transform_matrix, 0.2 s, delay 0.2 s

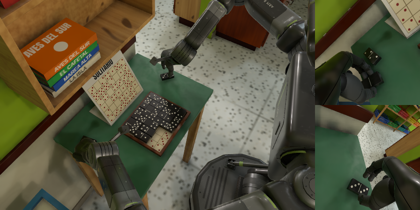R 510 -244 41, 0 0 -100, 61 -79 0, 36, tips 15 21 124, 23 72 126, 6 72 125, -10 40 66, -21 39 59. L 630 206 18, 0 0 -100, -95 30 0, 25, tips 15 -24 125, 24 -65 126, 7 -65 126, -10 -40 66, -21 -39 60. Base. Camera 301 473 877, 19 -53 -83, -94 -34 0
right matrix: 0.792 0.611 -0.005 0.510 0.611 -0.792 0.001 -0.244 -0.003 -0.003 -1.000 0.041; gripper: 0.036; thumb: 0.015 0.021 0.124; index: 0.023 0.072 0.126; middle: 0.006 0.072 0.125; ring: -0.010 0.040 0.066; little: -0.021 0.039 0.059
left matrix: -0.305 -0.952 0.000 0.630 -0.952 0.305 0.000 0.206 0.000 0.000 -1.000 0.018; gripper: 0.025; thumb: 0.015 -0.024 0.125; index: 0.024 -0.065 0.126; middle: 0.007 -0.065 0.126; ring: -0.010 -0.040 0.066; little: -0.021 -0.039 0.060
base: 0.000 0.000 0.000

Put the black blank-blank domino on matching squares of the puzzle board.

right matrix: 0.792 0.610 -0.003 0.511 0.610 -0.792 0.004 -0.243 0.000 -0.005 -1.000 0.042; thumb: 0.015 0.020 0.124; index: 0.023 0.072 0.125
left matrix: -0.305 -0.952 -0.001 0.630 -0.952 0.305 0.000 0.206 0.000 0.001 -1.000 0.026; gripper: 0.009; thumb: 0.016 -0.040 0.120; index: 0.023 -0.059 0.124; middle: 0.006 -0.059 0.123; ring: -0.010 -0.040 0.063; little: -0.021 -0.039 0.056
